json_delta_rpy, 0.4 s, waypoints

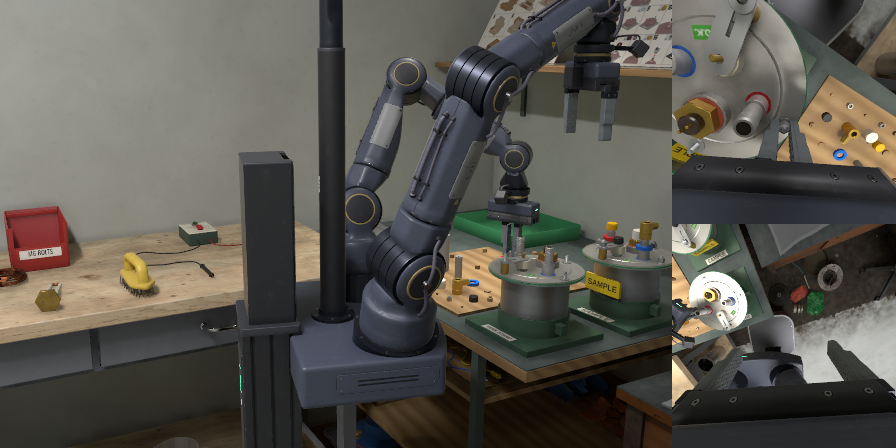R 413 -162 495, 0 0 -100, 0 -100 0, 110. L 432 163 173, 0 0 -100, -65 76 0, 12. Base. Camera -293 -1360 655, 19 95 -25, 98 -20 -1

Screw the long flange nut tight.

{"right": {"position": {"x": -0.1, "y": -0.4, "z": 0.0}}, "left": {"rotation": {"roll": -0.5, "pitch": 0.0, "yaw": -24.6}, "grip": 0.00}}
